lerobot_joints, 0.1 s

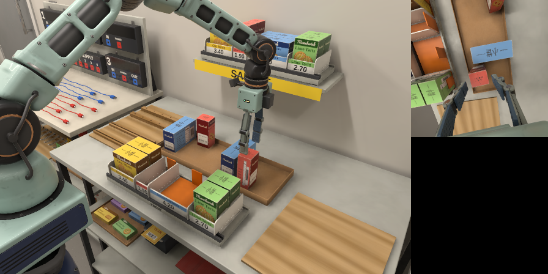R joints 0 52 -30 78 28 58 51, 591 -186 166, -1 1 -100, 100 6 -1, 69. Torso joints 436. Base. Camera -111 -559 665, 67 52 -52, 61 -79 -1
{"j1.pos": 0.3, "j2.pos": 52.0, "j3.pos": -30.0, "j4.pos": 77.8, "j5.pos": 27.8, "j6.pos": 58.2, "j7.pos": 51.0, "grip.pos": 50, "t1.pos": 435.6, "forward.pos": 0.0, "left.pos": 0.0, "turn_left.pos": 0.0}

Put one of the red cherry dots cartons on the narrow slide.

{"j1.pos": 0.4, "j2.pos": 52.2, "j3.pos": -29.8, "j4.pos": 78.3, "j5.pos": 28.1, "j6.pos": 57.4, "j7.pos": 51.0, "grip.pos": 50, "t1.pos": 435.6, "forward.pos": 0.0, "left.pos": 0.2, "turn_left.pos": 0.0}
